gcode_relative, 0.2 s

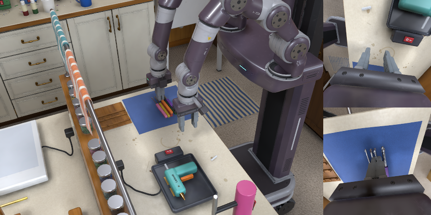R 432 -111 827, 0 1 -100, -100 -7 0, 4. L 429 173 899, -1 0 -100, 100 2 -1, 40. Base. Camera 823 1033 1780, -25 -72 -64, -93 36 -4

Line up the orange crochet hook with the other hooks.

T1 G91 G1 X-0.2 Y-0.3 Z0.1 A-0.4 B-0.2 C0.0 S13.9
